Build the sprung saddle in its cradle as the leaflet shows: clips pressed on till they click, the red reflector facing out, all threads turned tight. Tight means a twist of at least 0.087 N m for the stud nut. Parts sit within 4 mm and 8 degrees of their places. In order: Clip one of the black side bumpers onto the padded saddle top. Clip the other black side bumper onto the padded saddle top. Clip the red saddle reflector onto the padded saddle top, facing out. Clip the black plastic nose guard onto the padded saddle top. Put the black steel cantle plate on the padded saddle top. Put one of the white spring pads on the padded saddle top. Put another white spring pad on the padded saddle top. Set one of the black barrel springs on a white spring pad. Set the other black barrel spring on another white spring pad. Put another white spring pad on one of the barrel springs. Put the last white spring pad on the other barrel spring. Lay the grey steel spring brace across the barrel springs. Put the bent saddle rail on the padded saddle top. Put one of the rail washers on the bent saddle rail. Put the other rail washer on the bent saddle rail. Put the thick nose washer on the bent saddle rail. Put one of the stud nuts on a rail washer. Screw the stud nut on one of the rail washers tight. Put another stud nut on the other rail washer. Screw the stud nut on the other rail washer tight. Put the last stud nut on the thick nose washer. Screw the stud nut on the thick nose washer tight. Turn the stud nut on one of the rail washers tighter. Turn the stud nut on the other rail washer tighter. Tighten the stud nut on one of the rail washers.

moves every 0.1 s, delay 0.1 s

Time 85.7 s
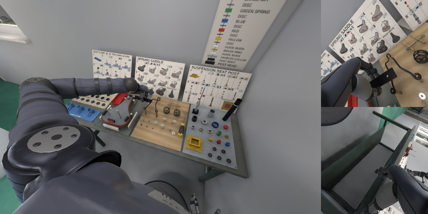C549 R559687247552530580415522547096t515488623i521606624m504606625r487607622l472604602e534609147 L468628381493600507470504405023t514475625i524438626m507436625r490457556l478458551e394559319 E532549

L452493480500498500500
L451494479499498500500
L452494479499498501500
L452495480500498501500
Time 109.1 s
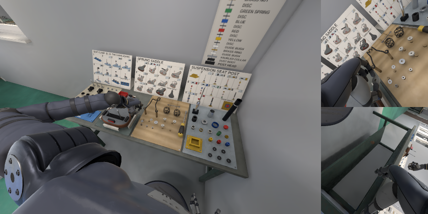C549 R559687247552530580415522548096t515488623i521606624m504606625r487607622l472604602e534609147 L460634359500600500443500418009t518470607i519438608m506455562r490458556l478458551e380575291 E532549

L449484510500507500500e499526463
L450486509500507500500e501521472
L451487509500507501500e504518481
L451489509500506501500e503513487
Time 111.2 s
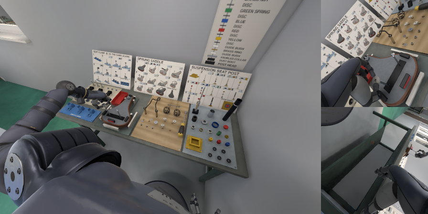C549 R559687247552530580415522548096t515488623i521606624m504606625r487607622l472604602e534609147 L411631367500600500427500431009t518470607i519438608m506455562r490458556l478458551e381587275 E532549

hold
L500506500496500496500
L500514501491500491500
L499519501488500489500
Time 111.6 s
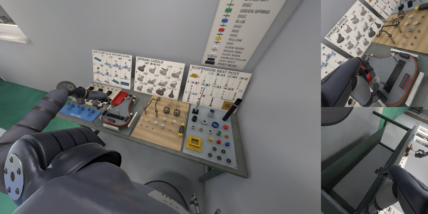C549 R559687247552530580415522548096t515488623i521606624m504606625r487607622l472604602e534609147 L411633367504600496427500431009t518470607i519438608m506455562r490458556l478458551e382588278 E532549

L499520501488500489500t501489494r500499500
L499520501488500489500
L499520501489500489500
L500519500491500491500
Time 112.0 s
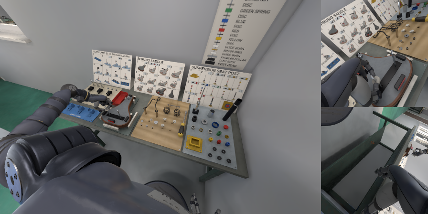C549 R559687247552530580415522547096t515488623i521606624m504606625r487607622l472604602e534609147 L411641367520595478427500431009t518470607i519438608m506455562r490457556l478458551e384589286 E532549

L500520500494500494500
L500519500
L500518499
L500514499e503503502
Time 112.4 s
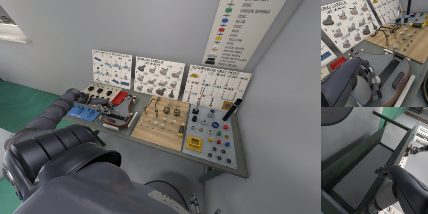C549 R559687247552530580415522547096t515488623i521606624m504606625r487607622l472604602e534609147 L412649367527592471427500432009t518470607i519438609m506455562r490457556l478458551e387592290 E532549

L500511500e502501502
L501506500500500500500
hold
hold
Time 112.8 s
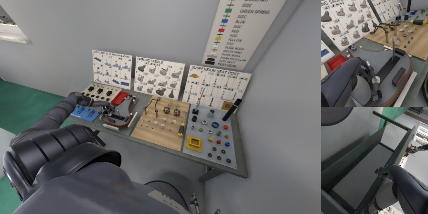C549 R559687247552530580415522548096t515488623i521606624m504606625r487607622l472604602e534609147 L412653367527592471427500431009t519470607i519438609m506455562r490457556l478458551e388592291 E532549

Lt500492496i500509496
Lt500497499i500503499
Lt500501500i500499500
Lt500502500i501498500
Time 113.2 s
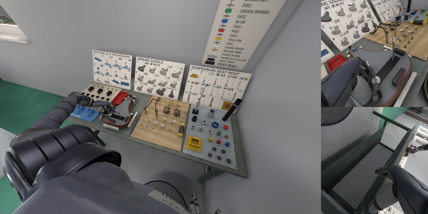C549 R559687247552530580415522548096t515488623i521606624m504606625r487607622l472604602e534609147 L412653367527592471427500432009t519470607i518438609m506455562r490457556l478458551e388592291 E532549

Lt500504501i501496500
Lt500505500i500495500
L500499500t499503499i499495499m500501505r500501502l500502504
Lt499501499i498497499m500502507r500502506l500501503
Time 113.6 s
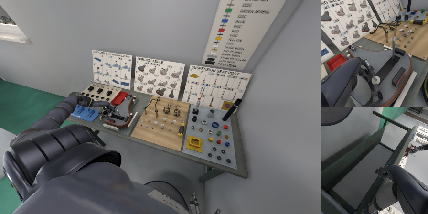C549 R559687247552530580415522548096t515488623i521606624m504606625r487607622l472604602e534609147 L412654367527592471427500431015t519475607i519433609m506455562r490457556l478458551e388592290 E532549

L500498500m500501508r500501504l501502506
L500493500t499499500i499500500m500501507r500501503
L500486500m500500505r500500502l500500503
L500476500l500500502
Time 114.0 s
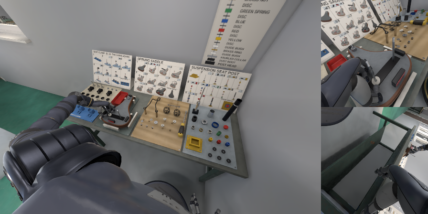C549 R559687247552530580415522547096t515488623i521606624m504606625r487607622l472604602e534609147 L412652367527592471427500431016t518475607i517431608m506456571r490459561l479460556e387592290 E532549

L500467500r500500502l500500502
L500458500r500500502
L502453499t500502500i500498500r500500502
L514459494501501500500r500500502l501500501e492489491
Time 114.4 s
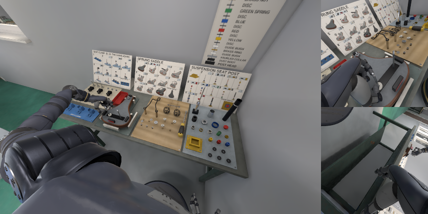C549 R559687247552530580415522548096t515488623i521606624m504606625r487607622l472604602e534609147 L412639367527592471427500431015t517474607i517432608m506457574r490459563l478461559e384588288 E532549

L527472488502503501500i500499500
L540490483503505502500
L548504481504506502500r500501501
L551511482505507502500
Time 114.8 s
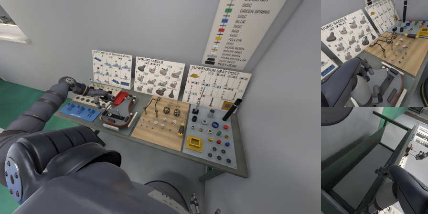C549 R559687247552530580415522548096t515488623i521606624m504606625r487607622l472604602e534609147 L424627361523594474424501435018t517476607i517430608m506457574r490459565l479461560e382587282 E532549

L551513483505508503500e501503497
L552515484506508503500e500499503
L552516486506508503500
L552517488506509503500
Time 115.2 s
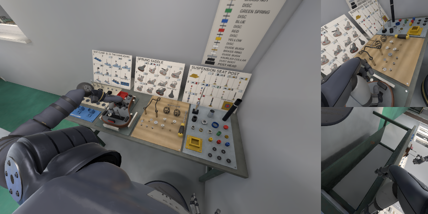C549 R559687247552530580415522548096t515488623i521606624m504606625r487607622l472604602e534609147 L444632355517596478418502443018t517476607i517430608m506457574r490460566l479461560e382587282 E532549

L552518490507509503500
L553519493507509503500
L553519495507509503500
L552519497507508503500e521512532
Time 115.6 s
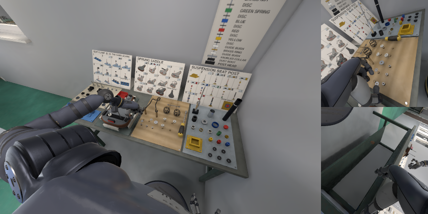C549 R559687247552530580415522548096t515488623i521606624m504606625r487607622l472604602e534609147 L469641350508599486410502457018t517476607i517430608m506457574r490460566l479461560e386586296 E532549

L551521499507508503500e529530524
L551521501506508502500e537541518
L550522502506507502500
L545520503505506502500
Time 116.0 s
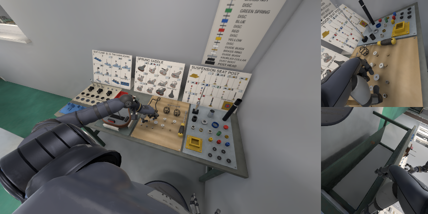C549 R559687247552530580415522548096t515488623i521606624m504606625r487607622l472604602e534609147 L488649350503600493406501467018t517476607i517430608m506457574r490460566l479461560e397596303 E532549

L538518503504504502500
L528515503503503501500
L518513502502502501500
L509507501
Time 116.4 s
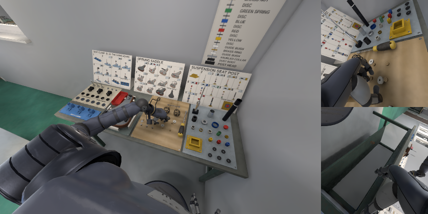C549 R559687247552530580415522548096t515488623i521606624m504606625r487607622l472604602e534609147 L505657351500600499403500474018t517476607i517430608m506457574r490460566l479461560e413610307 E532549

hold
hold
hold
L499501500498500500500
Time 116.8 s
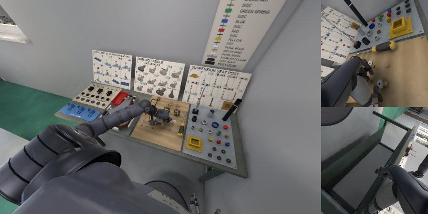C549 R559687247552530580415522548096t515488623i521606624m504606625r487607622l472604602e534609147 L506659351500600500403500474018t517476607i517430608m506457574r490460566l479461560e414610307 E532549

L499503500495500500500
L499504501492500501500
L499504501489500502500
L499505501487500502500
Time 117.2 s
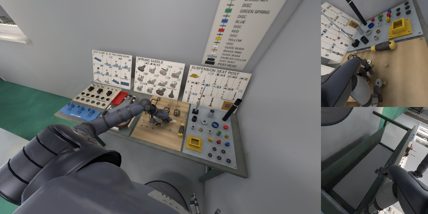C549 R559687247552530580415522548096t515488623i521606624m504606625r487607622l472604602e534609147 L506660351498599489403495475018t517476607i517430608m506457574r490460566l479461560e416610310 E532549

L499505501486500502500
L499506501489500501500
L499507501492500501500
L499509500
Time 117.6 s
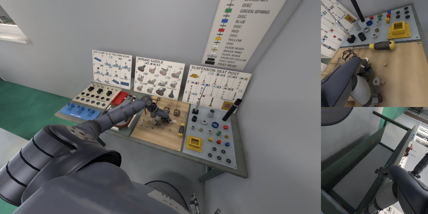C549 R559687247552530580415522548096t515488623i521606624m504606625r487607622l472604602e534609147 L505663351496596472404489476018t517476607i517430608m506457574r490460566l479461560e421611312 E532549

L500508500498500500500
L500506499
L500502500
hold
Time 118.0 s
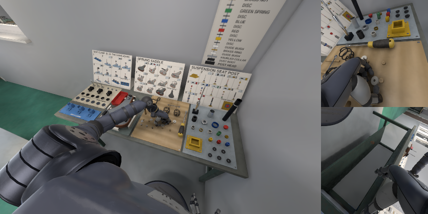C549 R559687247552530580415522548096t515488623i521606624m504606625r487607622l472604602e534609147 L505665351496595470403489476018t517476607i517430608m506457574r490460566l479461560e422612312 E532549

Lt500496500i500504500
Lt500495500i500505500
Li500505500
Li501505500
Li501505500
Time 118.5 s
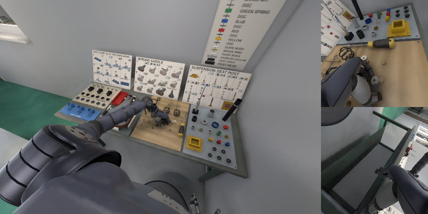C549 R559687247552530580415522548096t515488623i521606624m504606625r487607622l472604602e534609147 L505665351496596471404489476011t517472607i517435608m506457574r490460566l479461560e422612312 E532549

Lt501498500i501505500
Lt500497500i500505500
Lt500498498i500503498r500500499
Lt500494497i501507496m500500497r500500497l500500497
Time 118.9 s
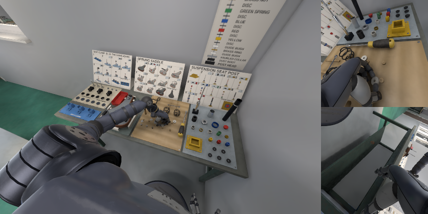C549 R559687247552530580415522548096t515488623i521606624m504606625r487607622l472604602e534609147 L505665351496596471403489476009t517471607i518438609m506457574r490460566l479461560e422612312 E532549

Lt501490495i502509494
Lm500500497r500500497
Lt501489495i502512495m500500497r500500497l501499498
Lm500500497l501499498
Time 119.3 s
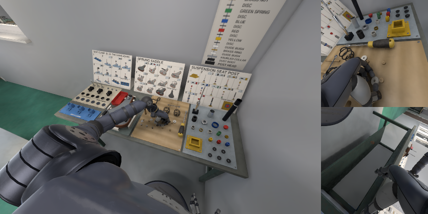C549 R559687247552530580415522548096t515488623i521606624m504606625r487607622l472604602e534609147 L505665351496596471404489476008t517471607i518438608m506456571r490460563l479461557e422612312 E532549

Lm500500497r500500497l501499498
Li502512494m500500497r500500497l500500498
hold
L500497500m500500497r500499497l500500498
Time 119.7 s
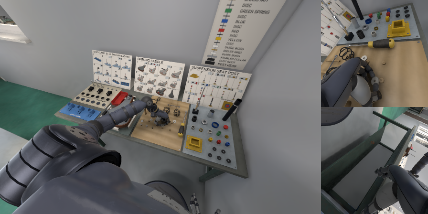C549 R559687247552530580415522548096t515488623i521606624m504606625r487607622l472604602e534609147 L505665351496596471403489476008t517471607i518438609m506456567r490460559l479460554e422612312 E532549

L499492499
L494486499501500500500
L487483497m500499498r500499499l500499498
L477481495502498500500
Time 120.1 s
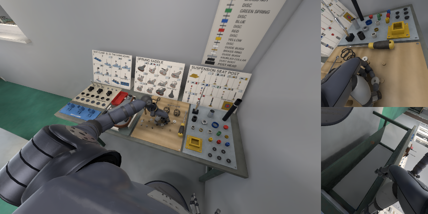C549 R559687247552530580415522548096t515488623i521606624m504606625r487607622l472604602e534609147 L503661350496596472404489476008t518471608i518438609m506456564r490459557l479459552e418609312 E532549

L467479493503497500500
L459478493505497499500t500489494r499499499
L455477494505497499500
L454477495505496500500
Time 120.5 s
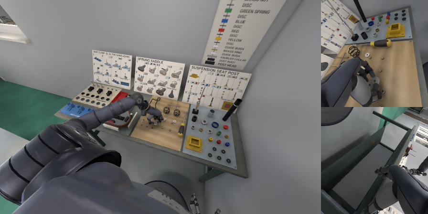C549 R559687247552530580415522547096t515488623i521606624m504606625r487607622l472604602e534609147 L488652348498597477405491472009t518471608i518438609m506455563r490458556l478459551e400597306 E532549

L455478497505496500500e460456482
L458479500505497500500e470471475
L459480502505497500500e478488468
L457481505506496500500e484499463
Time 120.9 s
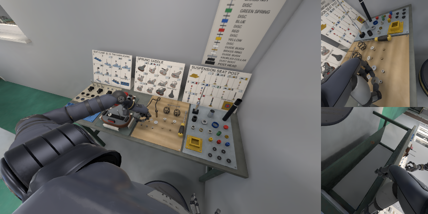C549 R559687247552530580415522547096t515488623i521606624m504606625r487607622l472604602e534609147 L472643348499599484406494466009t518471608i518438609m506455563r490458556l478458551e388585300 E532549

L454481508506496500500
L452480512506496501500
L452481515505496501500
L455484516504496500500
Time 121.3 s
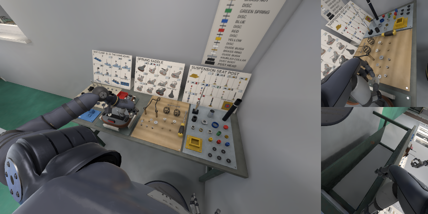C549 R559687247552530580415522547096t515488623i521606624m504606625r487607622l472604602e534609147 L453635351500600494408498461009t518471608i518438609m506455563r490458556l478458551e383586284 E532549

L461487515503497500500
L469492513503498501500
L477497510502498501500
L486500507
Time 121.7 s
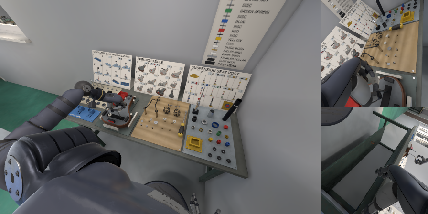C549 R559687247552530580415522547096t515488623i521606624m504606625r487607622l472604602e534609147 L435629358500600500410501456009t518471608i518438609m506455563r490458556l478458551e382588278 E532549

hold
L499500501
hold
hold
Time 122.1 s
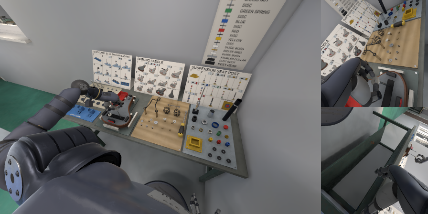C549 R559687247552530580415522548096t515488623i521606624m504606625r487607622l472604602e534609147 L433629360500600500410500456009t518471608i518438609m506455563r490458556l478458551e382588278 E532549

L501501499
hold
L501503499500499500500
L501504499
L501505500
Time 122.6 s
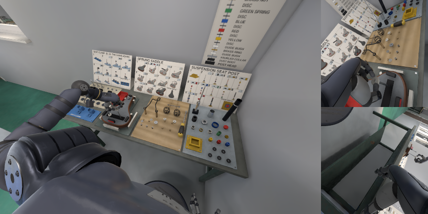C549 R559687247552530580415522548096t515488623i521606624m504606625r487607622l472604602e534609147 L433630359500600500411500455009t518471608i518438609m506455563r490458556l478458551e382589278 E532549

L500505500
hold
L500501500
hold
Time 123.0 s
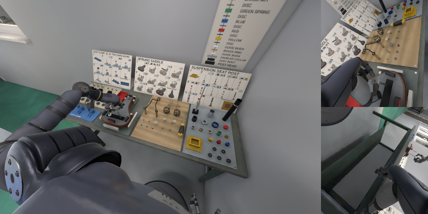C549 R559687247552530580415522548096t515488623i521606624m504606625r487607622l472604602e534609147 L433631359500600500411500455009t518471608i518438609m506455563r490458556l478458551e382589278 E532549

hold
L500507500495500498500
L499514501489500495500
L499518502486500493500e501494519
L499519501485500492500
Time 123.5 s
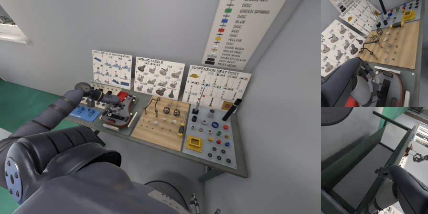C549 R559687247552530580415522548096t515488623i521606624m504606625r487607622l472604602e534609147 L433635359505599490411500455009t517471607i518438609m506455563r490458556l478458551e383589281 E532549

L499520501485500492500
L500520501486500493500
L500519501489500495500
L499519500493500496500
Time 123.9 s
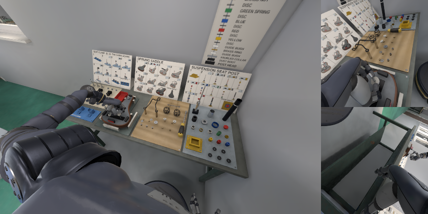C549 R559687247552530580415522547096t515488623i521606624m504606625r487607622l472604602e534609147 L433644359516593467411500455009t517471607i518438609m506455563r490458556l478458551e386588291 E532549

L500519500497500498500
L500518499
L500514499
L500511500500500500500
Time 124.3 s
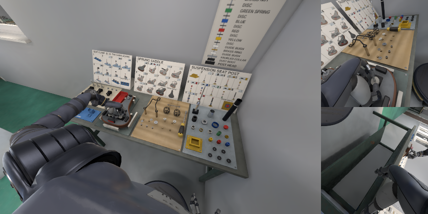C549 R559687247552530580415522547096t515488623i521606624m504606625r487607622l472604602e534609147 L433652359518592465411500455009t517471607i518438609m506455563r490458556l478458551e388591293 E532549

L500506500
hold
hold
hold
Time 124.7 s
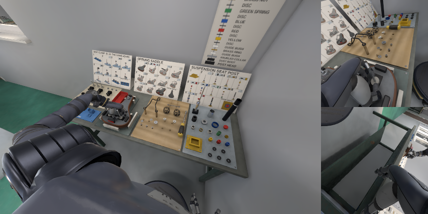C549 R559687247552530580415522548096t515488623i521606624m504606625r487607622l472604602e534609147 L433653359516592465410499456009t517471608i518438609m506455563r490458556l478458551e388591294 E532549

L500500500500500500500
hold
hold
hold
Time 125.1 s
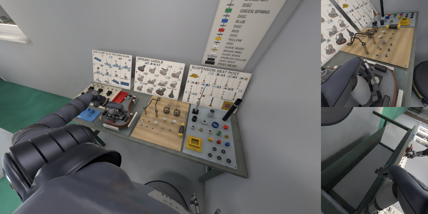C549 R559687247552530580415522548096t515488623i521606624m504606625r487607622l472604602e534609147 L433653359516592464410498456009t517471608i518438609m506455563r490458556l478458551e388591293 E532549

Lt499491495i502510495r500499500
Lt500496498i501504498
Lt500501500i500499500r500501500
Lt500502500i499498500r500501500
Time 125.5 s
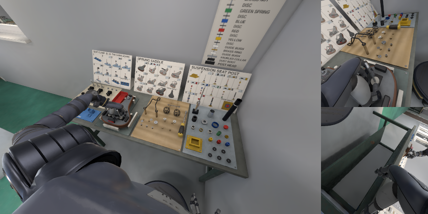C549 R559687247552530580415522548096t515488623i521606624m504606625r487607622l472604602e534609147 L433653359516592464410499456009t517471607i518438609m506455563r490458556l478458551e388591293 E532549

Lt500504500i499496500
Lt500505500i499493500m500501502r500500502l500501501
Lt500502499i500495499m500501506r500500504l500501503
Lm500502507r500501503l501502506
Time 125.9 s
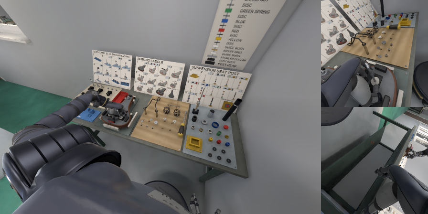C549 R559687247552530580415522547096t515488623i521606624m504606625r487607622l472604602e534609147 L433653359516592465410499456016t517475607i517432609m506456565r490459558l478459552e388591293 E532549

Li500500499m500501507r500501506
L500497500500500499500m500500505l500501502
L499492499500499498500m500499504r500500504l500500502
L500485499r500500502l500500502
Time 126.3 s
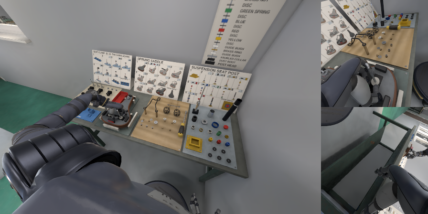C549 R559687247552530580415522547096t515488623i521606624m504606625r487607622l472604602e534609147 L433651359517592465410500455015t517475606i517432608m506457573r490460564l478461556e388591293 E532549

L500479499r500500502
L500471500r500500502l501500502
L500465500
L501465500
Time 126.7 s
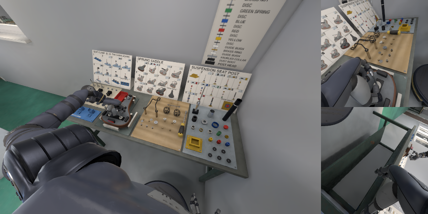C549 R559687247552530580415522548096t515488623i521606624m504606625r487607622l472604602e534609147 L433639359518592465411500455015t517474606i517432608m506456574r490460566l479461559e385587292 E532549

L500468499
L500475500
L500482500e497491502
L500490500e498493502
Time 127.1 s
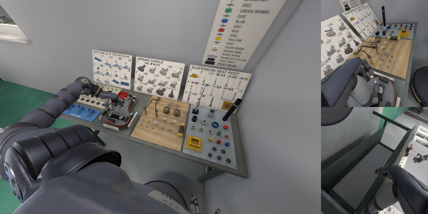C549 R559687247552530580415522548096t515488623i521606624m504606625r487607622l472604602e534609147 L433628359518592465411500455015t517474606i517432608m506456574r490460566l479461559e384584291 E532549

L500496500
L500499500
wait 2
Lt500501503i500498504m500500503
Lt501509511i500488513m499497518
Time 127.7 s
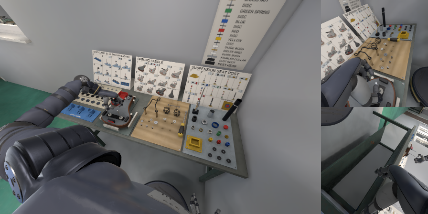C549 R559687247552530580415522548096t515488623i521606624m504606625r487607622l472604602e534609147 L433627359518592465411500455016t517475607i517431608m506457574r490460566l479461559e384583292 E532549

Lt502523517i502474517m498481539
Lt498533514i506467512m499449547
Lt498529506i505479505m501445534
Lt497517500i505492500m502456512
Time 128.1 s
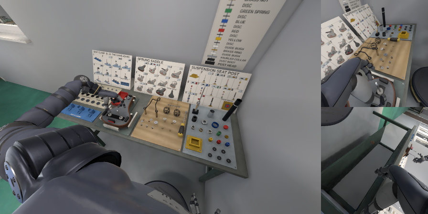C549 R559687247552530580415522548096t515488623i521606624m504606625r487607622l472604602e534609147 L433627359518592465411500455085t517506625i521397625m505415625r490460566l479461559e384583292 E532549

Li502497499m501479500
hold
hold
Lm500499500
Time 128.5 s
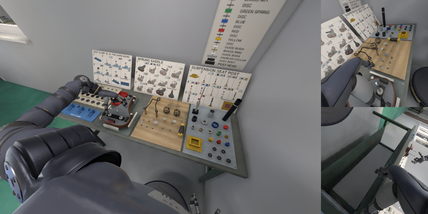C549 R559687247552530580415522548096t515488623i521606624m504606625r487607622l472604602e534609147 L433627359518592465411500455096t516512623i523397625m506394625r490460566l479461559e384583292 E532549

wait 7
L508500501501499501500t499487501i501507500m500508500
L516500503502498501500t499483501i501511500m500512500
L526501504503496502500t500485501i500511500m500512500
L533502504505493502500t500494500i500510500m500512500
